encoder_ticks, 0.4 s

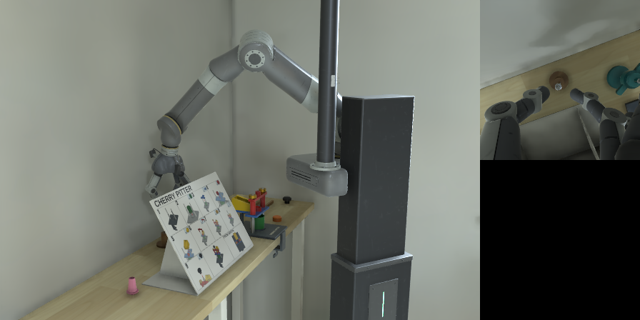R joints -88 48 -39 98 22 40 98, 415 514 179, 24 7 -97, 31 -95 1, 34, tips 0 -30 176, 30 124 157, 0 27 178, -30 122 159. Torso joints 927. Base. Camera -1246 993 654, 89 -42 -19, -43 -90 0
1047,2598,1607,3160,2295,2504,3167,34,0,-30,176,30,124,157,0,27,178,-30,122,159,927,0,0,2048

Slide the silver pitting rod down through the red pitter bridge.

1057,2619,1622,3156,2323,2484,3164,34,0,-30,175,30,124,157,0,28,178,-30,125,156,928,0,0,2048
